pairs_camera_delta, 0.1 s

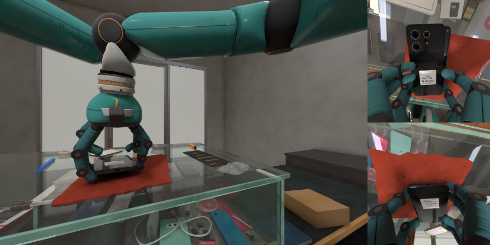R -138 91 250, -11 98 18, -86 0 -52, 69, tips 0 -46 146, 12 39 147, -12 42 147. L -171 72 304, -1 100 -1, 86 1 51, 48, tips 0 33 133, 12 -32 134, -12 -32 134. Base. Head -22 0. Camera 113, 0 -100 0

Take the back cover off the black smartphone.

R: position x=+0 y=+0 z=+0 rotation rx=-0.1 ry=+0.0 rz=+0.0 grip=-15 thumb thumb_x=+0 thumb_y=+13 thumb_z=-1 index index_x=+0 index_y=-9 index_z=-1 middle middle_x=+0 middle_y=-12 middle_z=-1 | L: position x=+0 y=+0 z=+0 grip=+6 thumb thumb_x=+0 thumb_y=+3 thumb_z=-1 index index_x=+0 index_y=-3 index_z=-1 middle middle_x=+0 middle_y=-3 middle_z=+0 | base forward=+0 left=+0 turn_left=+0.0
